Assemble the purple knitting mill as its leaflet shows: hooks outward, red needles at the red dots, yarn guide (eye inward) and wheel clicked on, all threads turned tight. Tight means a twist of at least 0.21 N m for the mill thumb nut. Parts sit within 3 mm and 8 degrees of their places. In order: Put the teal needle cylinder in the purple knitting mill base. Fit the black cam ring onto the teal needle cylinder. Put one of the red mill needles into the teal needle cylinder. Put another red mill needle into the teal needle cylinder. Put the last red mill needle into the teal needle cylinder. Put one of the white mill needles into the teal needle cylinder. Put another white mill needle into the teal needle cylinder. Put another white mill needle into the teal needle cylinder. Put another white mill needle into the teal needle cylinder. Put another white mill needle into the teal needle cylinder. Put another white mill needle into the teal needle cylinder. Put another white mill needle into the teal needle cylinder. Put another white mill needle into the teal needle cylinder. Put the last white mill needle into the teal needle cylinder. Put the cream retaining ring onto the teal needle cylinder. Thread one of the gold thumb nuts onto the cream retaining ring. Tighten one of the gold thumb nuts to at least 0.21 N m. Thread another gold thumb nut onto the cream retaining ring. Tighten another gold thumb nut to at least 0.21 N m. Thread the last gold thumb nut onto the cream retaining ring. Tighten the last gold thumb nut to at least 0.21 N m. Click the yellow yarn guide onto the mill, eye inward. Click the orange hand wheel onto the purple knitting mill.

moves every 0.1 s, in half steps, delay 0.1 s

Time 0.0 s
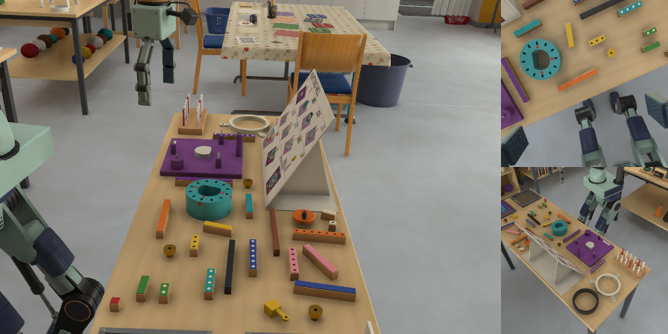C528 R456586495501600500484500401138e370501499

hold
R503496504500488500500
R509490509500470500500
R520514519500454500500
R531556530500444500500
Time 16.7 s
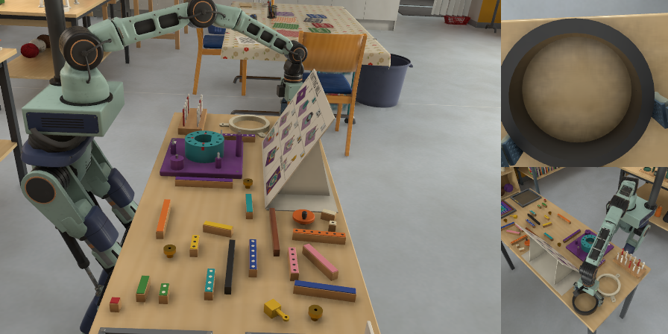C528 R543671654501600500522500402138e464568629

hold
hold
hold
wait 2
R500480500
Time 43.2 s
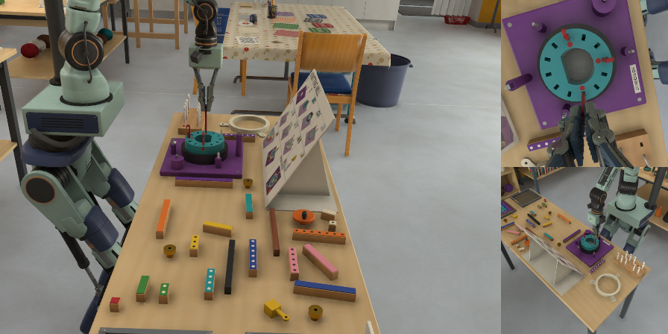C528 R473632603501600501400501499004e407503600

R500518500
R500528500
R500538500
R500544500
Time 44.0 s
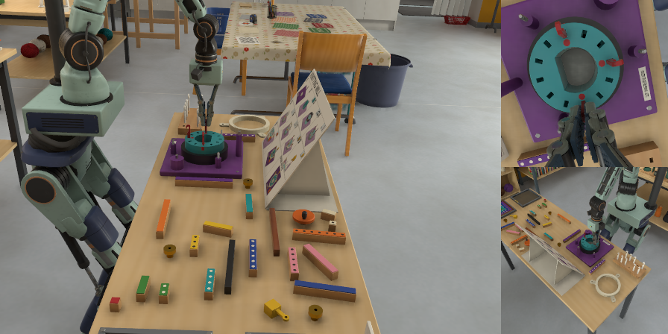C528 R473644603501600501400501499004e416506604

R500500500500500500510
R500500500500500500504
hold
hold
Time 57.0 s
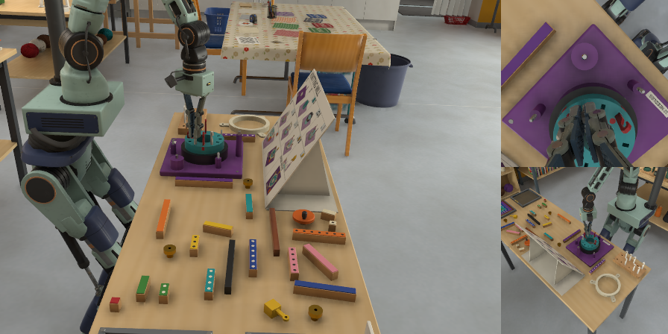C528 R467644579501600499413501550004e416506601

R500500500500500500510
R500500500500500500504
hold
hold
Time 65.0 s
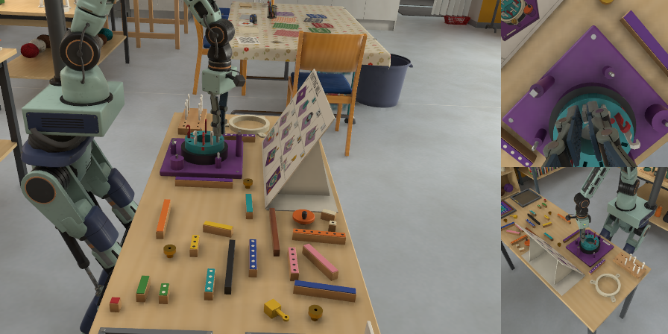C528 R484640583501600500452500412010e422508598

R487452543500444500510
R479472570500430502500
R473492589500428502500
R472506599500428500500
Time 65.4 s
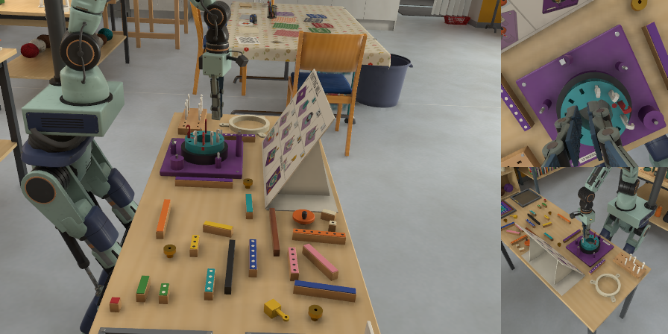C528 R481632595501600500492500400020e413504598

R470510601500430500500
R470510601500430502500
R472510599502432502500
R472512599502432500500
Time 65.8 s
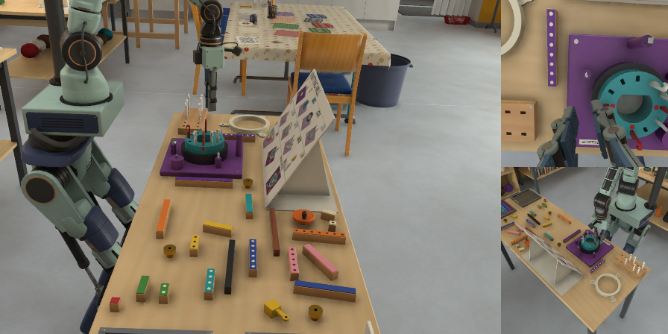C528 R474634617501600499544499410020e411504602

R472510597502432500500
R470510601502430500500
R470512601502430500500
R472514599500430500500
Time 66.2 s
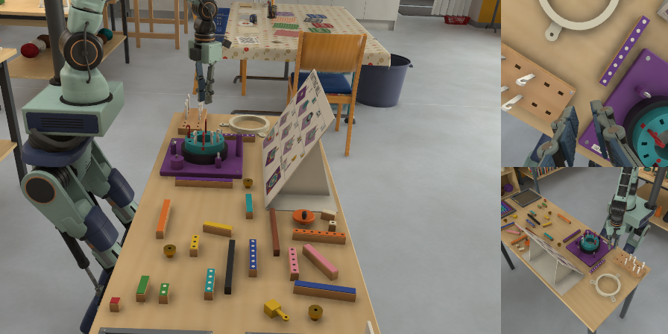C528 R467636638501600500583499444020e413506607

R475520594500430502500
R482538568502436500500
R489552537502448500500
R494554513502468500500e531520526
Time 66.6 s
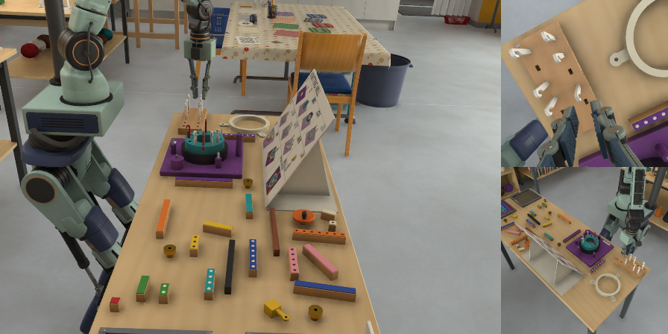C528 R462643656501600500600499491020e420510615

R500546504e523518523
R500526500
hold
hold
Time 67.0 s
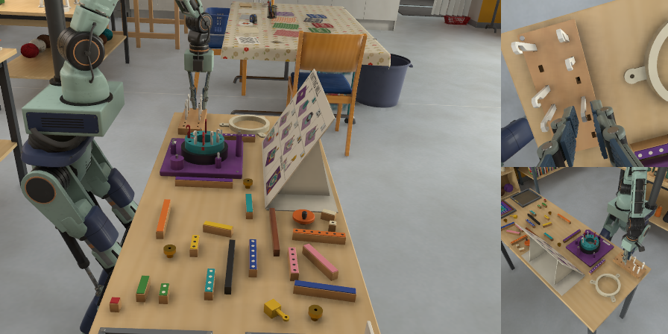C528 R462651657501600500600499501020e423512618

hold
R500500500500500500480
hold
hold
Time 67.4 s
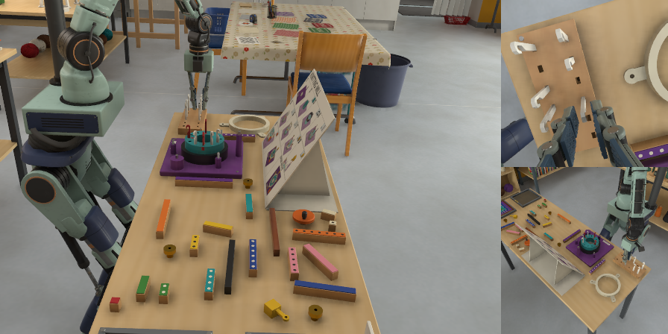C528 R462650657501600500600499500015e423512618

hold
hold
hold
R500496500
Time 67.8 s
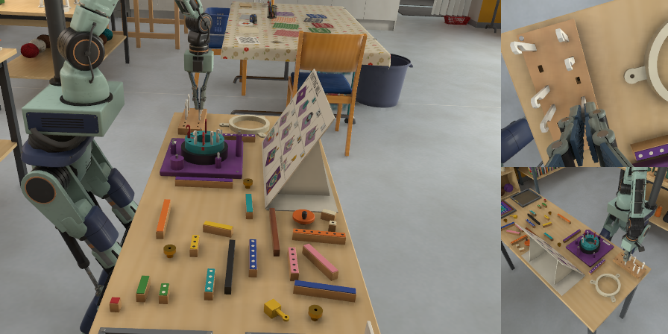C528 R462651657501600500600499500004e423512618

R500478500
R500456496500502500500
R499438478500514500500
R499430458500526500500
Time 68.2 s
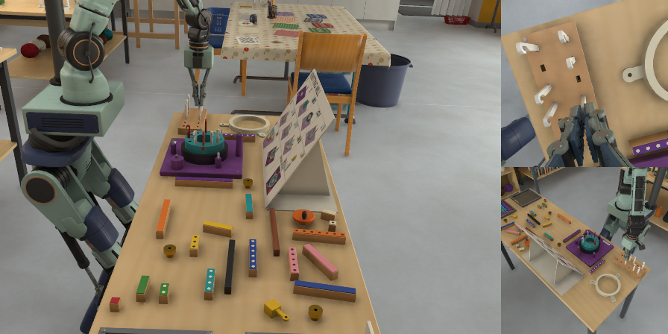C528 R462644656501600501600499499004e418509613

R498440431500532502500
R498458413500532502500
R500470403500532502500
R498472401498532502500
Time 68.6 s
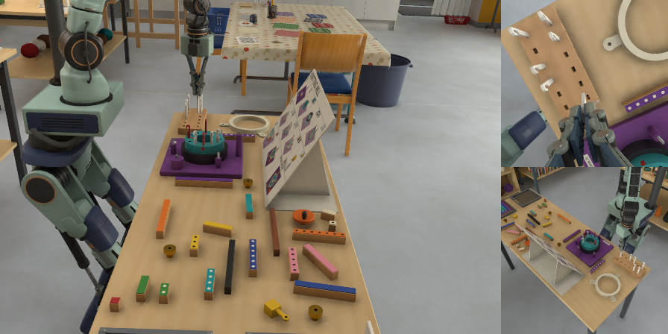C528 R462632638501600501596500473004e406503602

R500472401498532502500
R500474401498532500500
R498474401498530500500
R498474403498530500500
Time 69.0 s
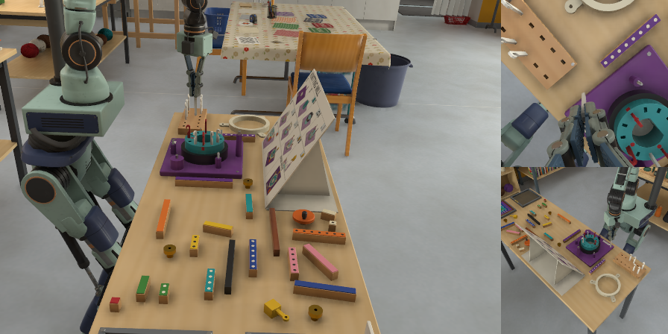C528 R462626616501600501587500451004e396500595

R500472401498532502500
R500474399498532502500
R500480399498532502500
R500490403496534500500
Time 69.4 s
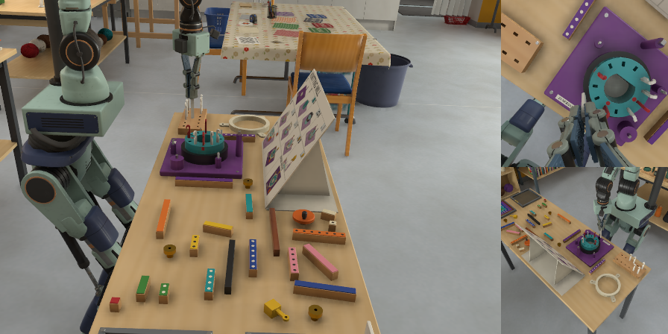C528 R462621597501600501575500434004e390500591

R501520426496536500500
R499548456498532500500
R500556480498524502500
R501546494498518500500
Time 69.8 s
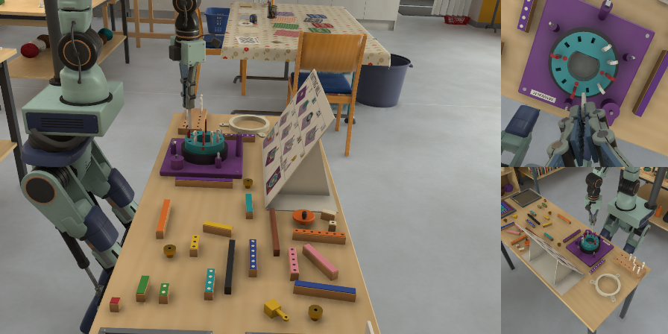C528 R462626583500600500556500417004e396500591

R500526500
hold
hold
hold
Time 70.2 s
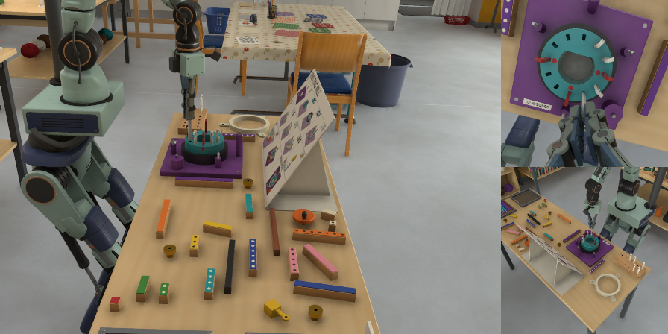C528 R462631583501600499552499414004e398501591

R500504500
R500508500500502500500
R500512500
R500516500
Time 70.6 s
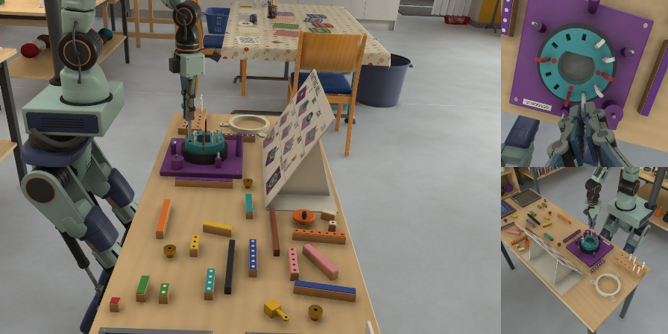C528 R462632583501600499551499414004e400501591

R500528500
R500540500
R500544500
R500540500
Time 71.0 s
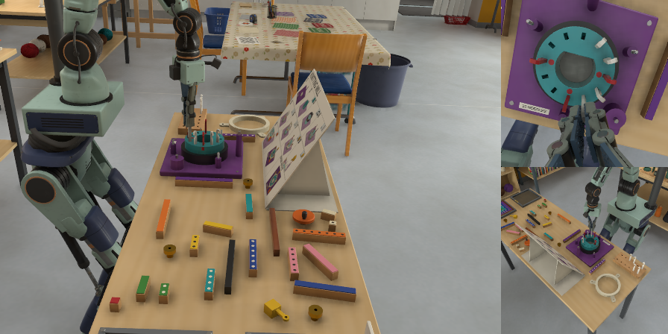C528 R462639583500600500551500414004e407502592

R500524500
R498508502
hold
R500500500
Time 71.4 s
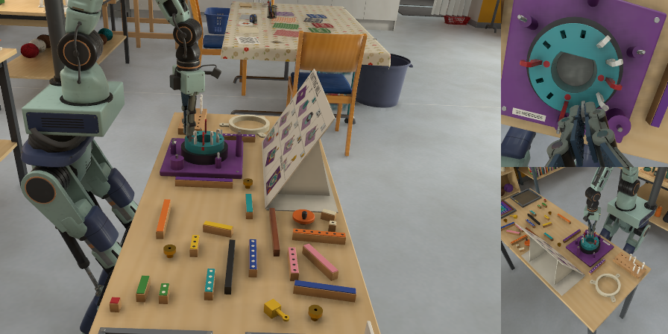C528 R462644583501600499551499414004e410503592

hold
R500500500500500500510
R500500500500500500504
hold
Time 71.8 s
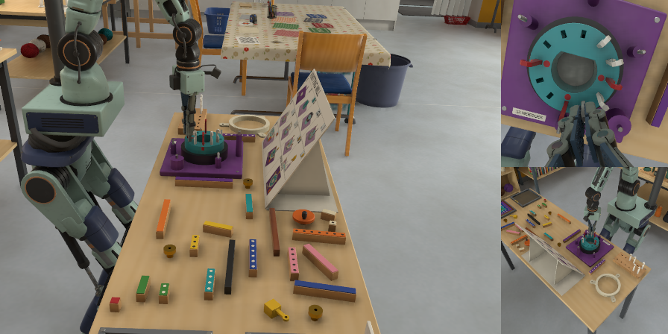C528 R462644583501600500551499414011e410503592

hold
R500492500
R500474500
R499456506500510500500
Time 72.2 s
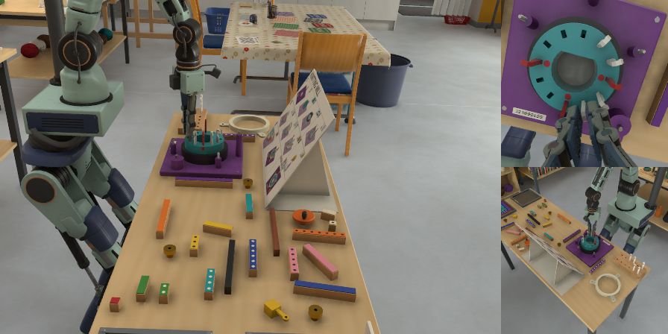C528 R462642583501600500551499414010e408502592

R497448524500536500500
R492454545500558500510
R489474573500572500500
R486494595500576500500
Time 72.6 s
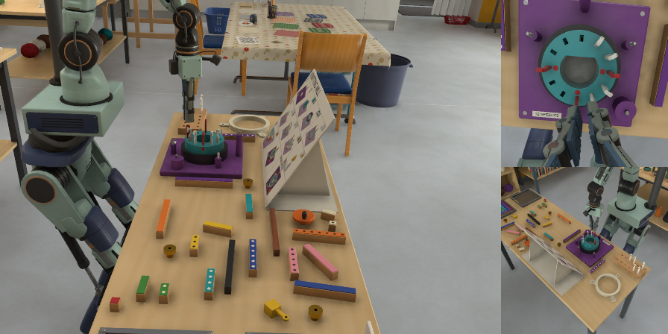C528 R461632590501600499522499403013e397500592

R486506603500574500500
R484510601502572500500
R484512599502570500500
R484512601502572500500
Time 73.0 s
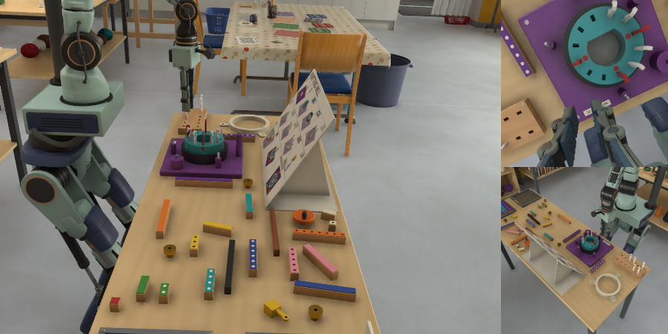C528 R457633612501600499468499405020e398501596

R486510603502572500500
R486510601504570500500
R486512603504572498500
R486512601502572498500
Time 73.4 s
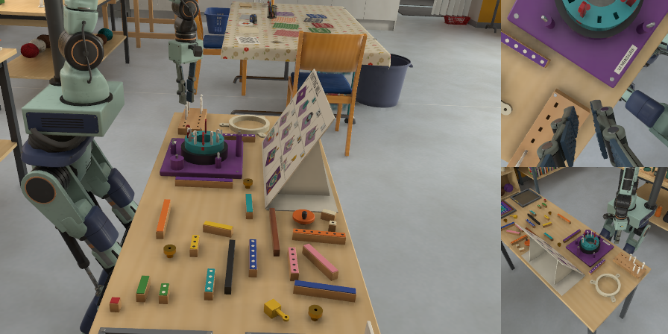C528 R454636634500600499425500434020e403502603

R484516599502574500500
R485526587502572500500
R491542559502566500500
R496552532502550500500
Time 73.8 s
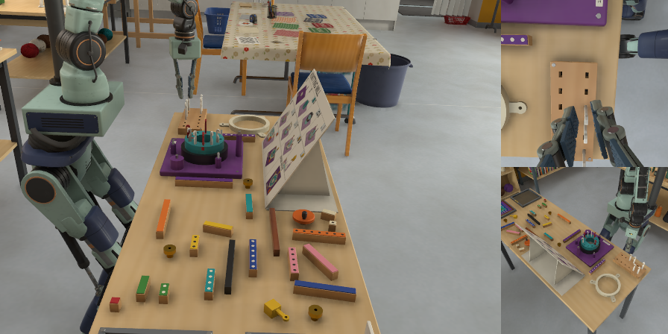C528 R450640654500600499402500482020e409506615

R501552510502526498500
R500542502502510498500
R500522498
hold
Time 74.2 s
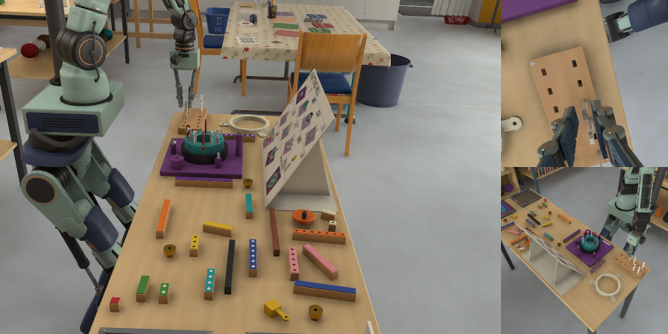C528 R450650657500600500400500500020e413509621

R500500500
hold
R500500500500500500480
hold
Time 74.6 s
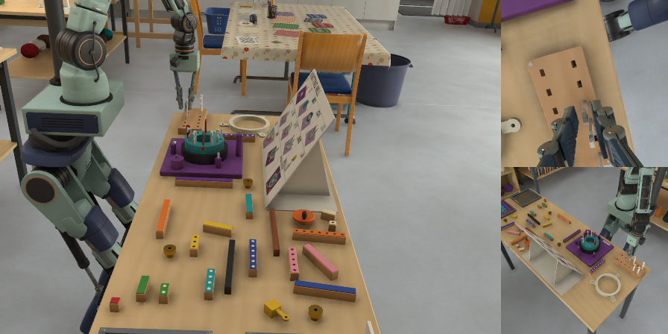C528 R450651657501600500400501500019e413509621

hold
hold
hold
hold
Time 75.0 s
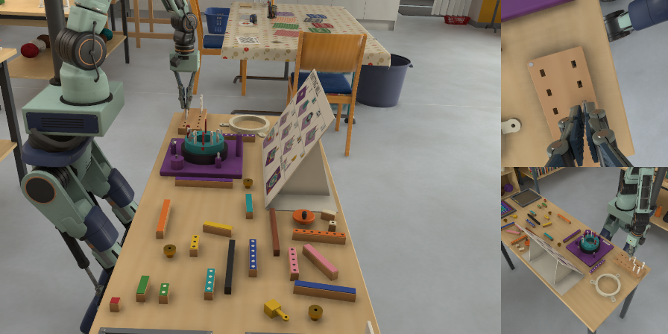C528 R450651657501600500400501500004e413509621

R500492500
R500472500500498500500
R503452494500492500500
R513436475500472500500
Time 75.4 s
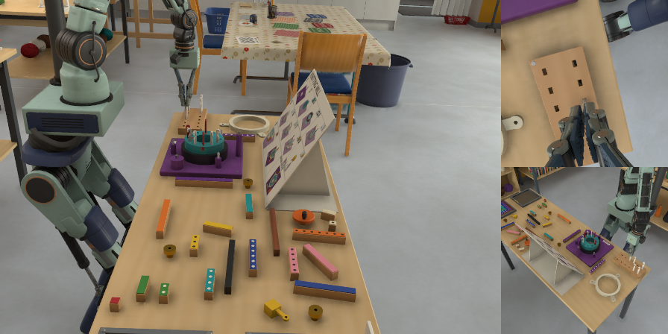C528 R450645656501600501400501498004e410507617

R526436453500452500500
R537452430500444502500
R545470415498444502500
R549480409498446500500
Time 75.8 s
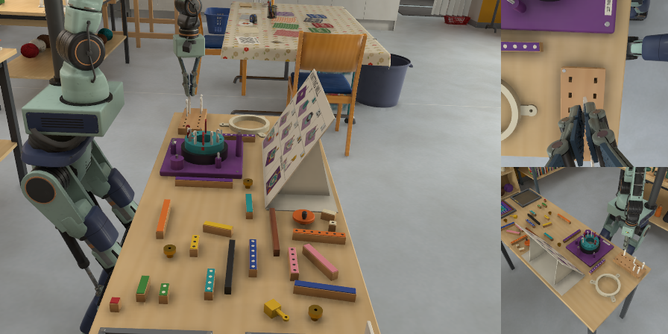C528 R458634642500600501408501460004e406503606

R547482409498448500500
R548482407498446500500
R550482405498444500500
R550482407498446500500
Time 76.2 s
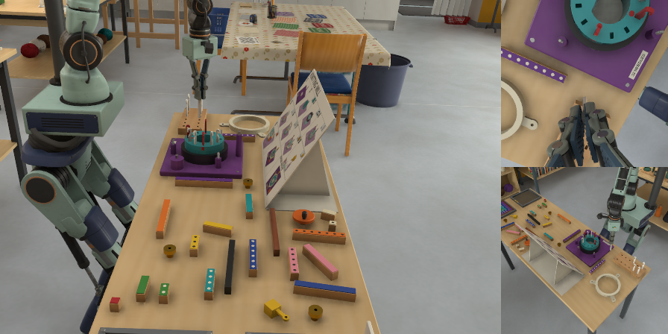C528 R469630622500600501431501427004e406502599

R550484407498446500500
R550484407500446500500
R550486407500444500500
R547496413498442498500
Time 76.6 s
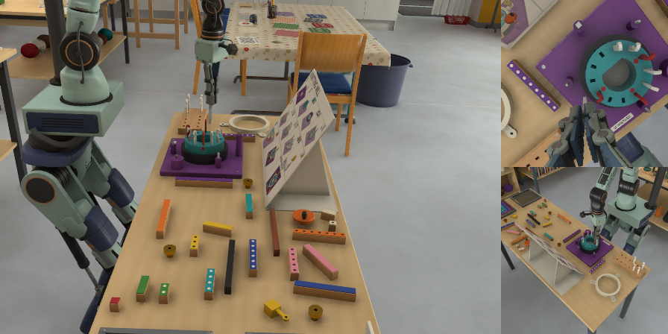C528 R481626599500600501471501404004e410503595

R542508422498444498500
R528522449498454498500
R513528475498468500500
R503518494498484500500
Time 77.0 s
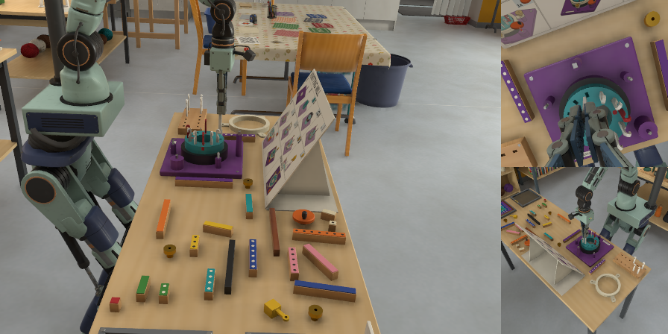C528 R486630590500600500499500400004e417505592

hold
hold
R500500500
R500502500
R500506500
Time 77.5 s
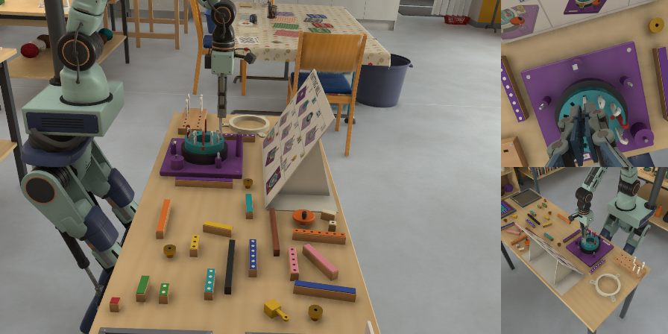C528 R486631590501600500501500400004e418506592

R500508500
R500512500
R500518500e511504507
R500532500
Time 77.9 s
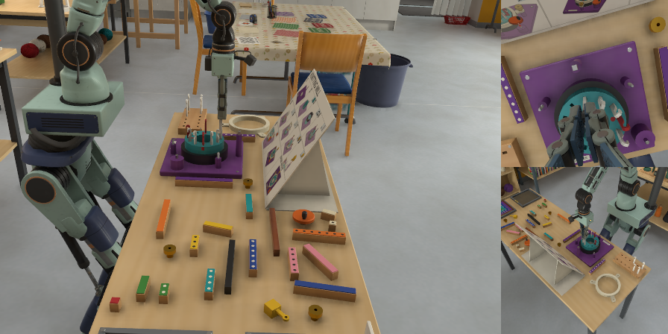C528 R486634590500600500501500400004e419506593

R500542500
R500544500
R500538500
R500522500
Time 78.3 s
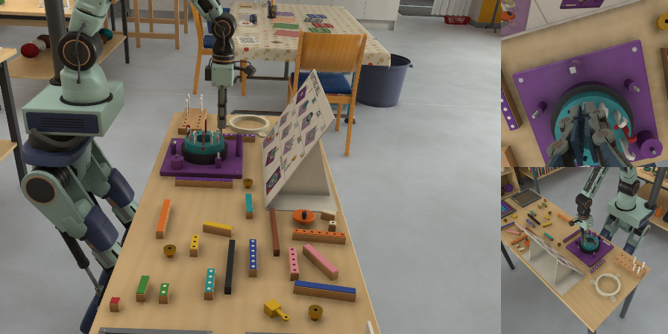C528 R486642590500600500501500400004e425509593

hold
hold
R500500500500500500510
R500500500500500500504
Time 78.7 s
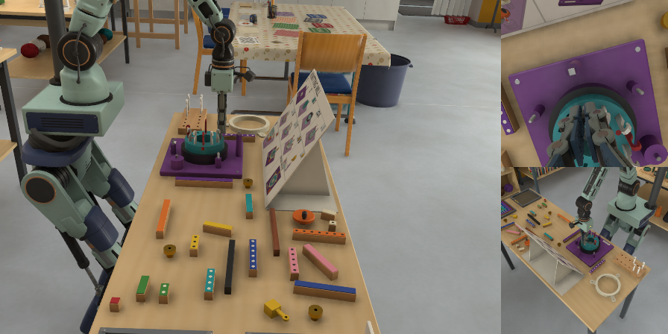C528 R486644590501600500501500400006e426509593

hold
hold
hold
R500484500
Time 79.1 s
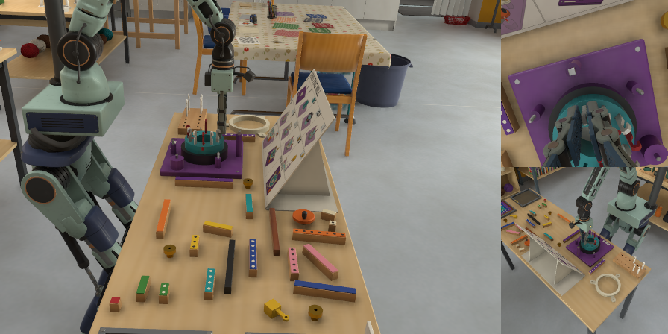C528 R486644590501600500501500400010e426509593

R500462500500498500510
R492448517500484500500
R481446542500460500500
R468462569500446500500
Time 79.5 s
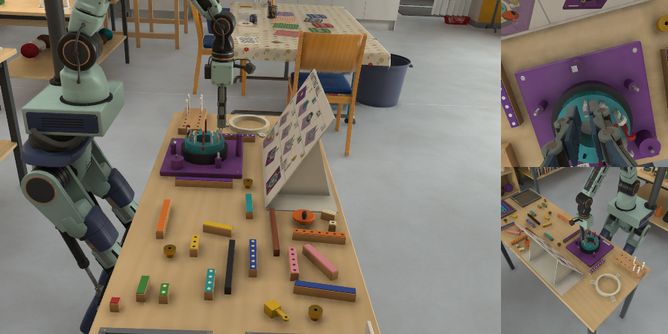C528 R485635592501600500510500400020e418506594

R459488586500446500500
R454504595500448502500
R454508599500448502500
R454510599500448500500
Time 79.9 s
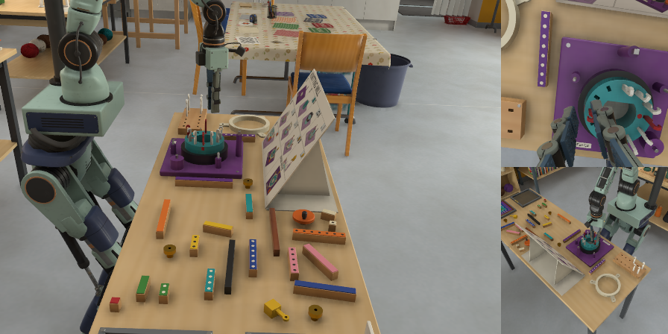C528 R476633611501600500548499412020e411504597

R454510597502450500500
R454510599502450502500
R454510599502450502500
R454510597502450500500
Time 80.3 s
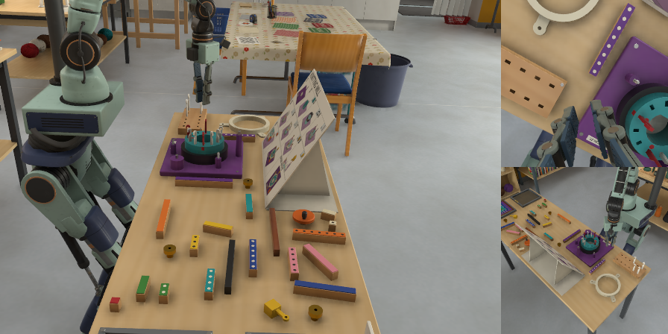C528 R464635635501600500580499441020e411504602

R454510597502450500500
R454512597502450500500
R454516599500448500500
R462528582500448500500
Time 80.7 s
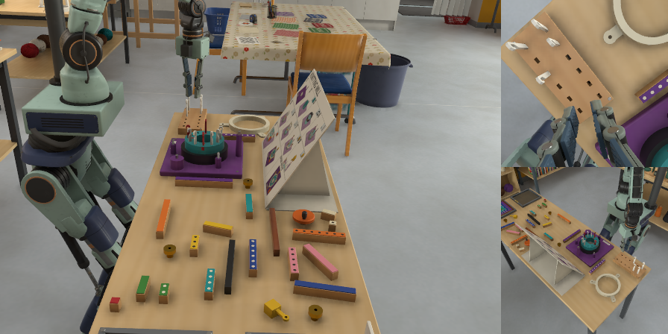C528 R455637654501600500596499470020e413506609

R473548555502454500500
R484556530502466502500
R495552511502484500500
R500536502
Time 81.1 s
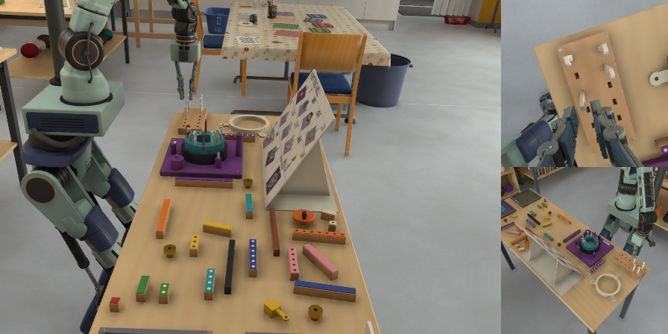C528 R450647665500600500600500500020e421511617

R500516498
hold
hold
R502498500500500500480
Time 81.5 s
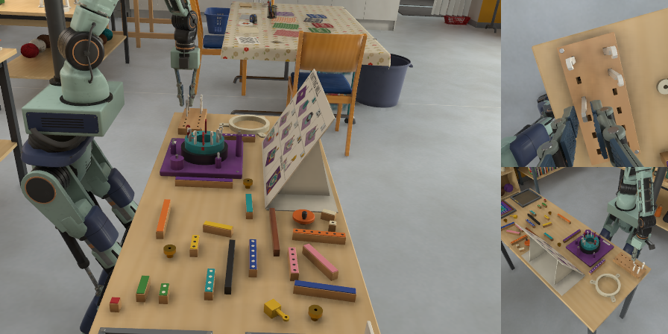C528 R450651664501600501600499501020e422512617

hold
R500500500
hold
hold
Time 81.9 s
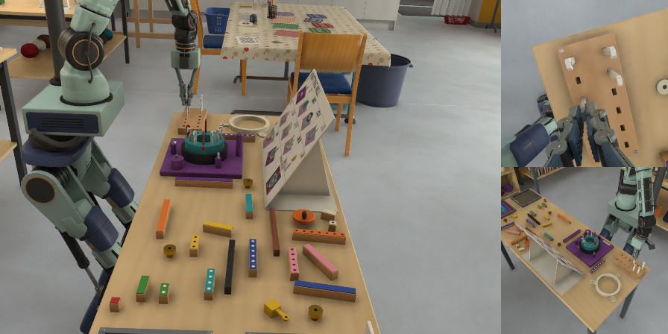C528 R450650664501600501600499501004e422512617

hold
hold
R500486500
R500466500
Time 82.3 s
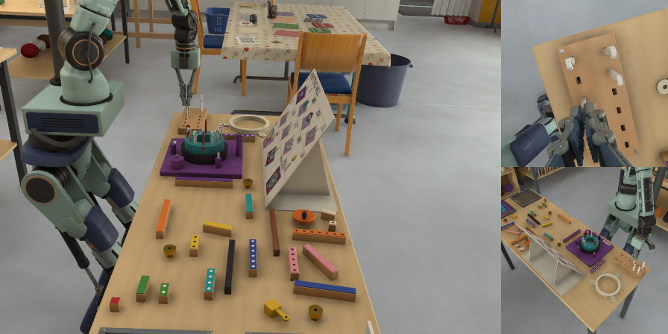C528 R450650664501600500600499501004e421511617

R501446490500518500500
R505436474500546502500
R508442447500566502500
R514458421500574502500
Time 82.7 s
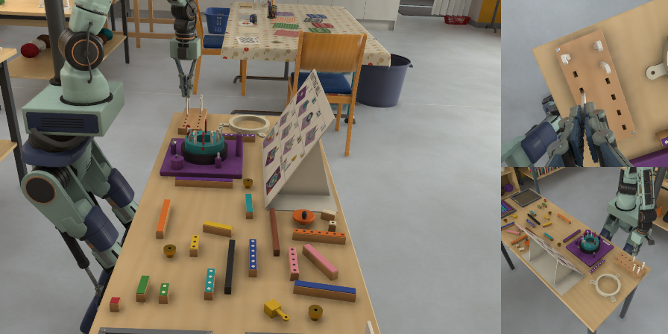C528 R451638661501600501598499479004e412506609

R516472405500578500500
R516480399498576500500
R516480399498574500500
R516480401498572502500
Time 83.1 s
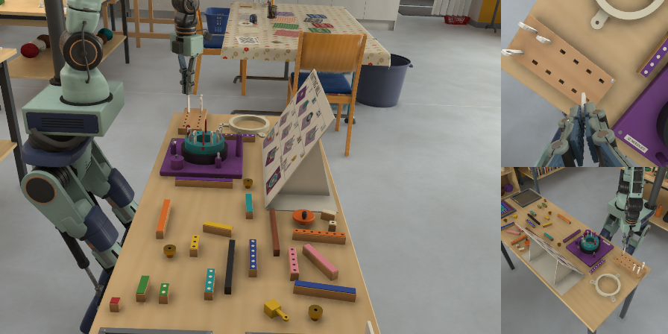C528 R454632640501600501570500429004e402502600

R516482399498574502500
R516484401498572500500
R516482401498572500500
R516482399498574500500
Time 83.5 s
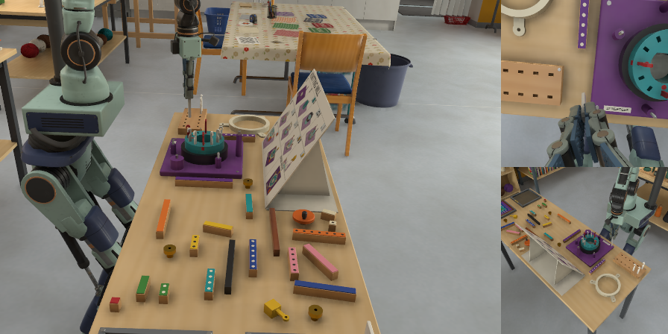C528 R458628618501600501522501403004e395500594

R516492403498576500500
R515504413498576500500
R512516437498566500500
R508526467498548500500
